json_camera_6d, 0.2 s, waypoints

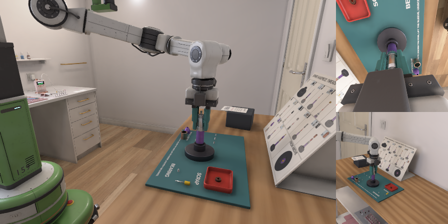R 106 45 629, 0 96 30, -94 -10 33, 24. Base. Camera 340, 0 -96 -29
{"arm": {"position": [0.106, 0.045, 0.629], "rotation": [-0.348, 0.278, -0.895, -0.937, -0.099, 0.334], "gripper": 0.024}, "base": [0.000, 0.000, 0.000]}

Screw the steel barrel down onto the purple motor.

{"arm": {"position": [0.107, 0.045, 0.629], "rotation": [-0.753, 0.197, -0.628, -0.658, -0.220, 0.720], "gripper": 0.000}, "base": [0.000, 0.000, 0.000]}
